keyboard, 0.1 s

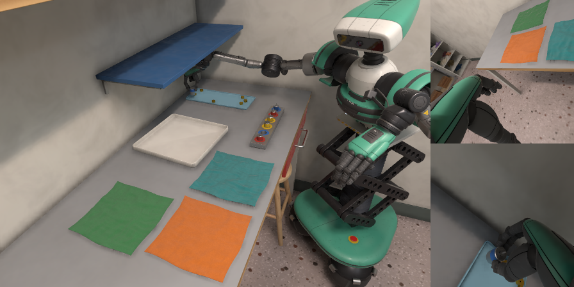R -162 694 1583, -1 100 0, -94 -1 35, 20, tips 15 27 124, 24 63 125, 6 62 126, -10 41 57, -22 41 52. L 346 536 632, 0 100 0, 93 0 37, 96, tips 15 12 123, 21 -106 124, 4 -106 125, -12 -107 122, -28 -104 102. Base. Camera 760, -3 56 83, 100 5 0

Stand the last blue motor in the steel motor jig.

R> r2 x15 thumb 0 2 -1 index 0 -1 -1 middle 0 -1 -1 ring 0 1 -1
